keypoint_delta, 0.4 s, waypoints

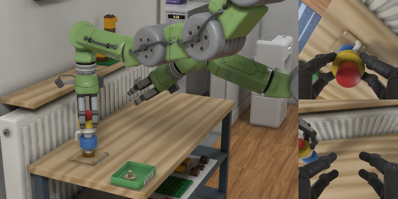R -28 478 1465, -67 62 42, 53 0 85, 39, tips 18 -28 147, 18 28 147, -18 27 147, -18 -27 147. L -181 534 1382, -1 100 0, -18 0 98, 37, tips 20 26 145, 18 -27 145, -18 -27 145, -18 27 145. Base. Camera 654, 0 32 95, 100 0 0

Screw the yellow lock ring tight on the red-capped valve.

R501500500500500503495500496t500500500i500499500m500500500r500500500 L501499500536499477461499523t497459476i501558458m501556460r501443459 B500500500
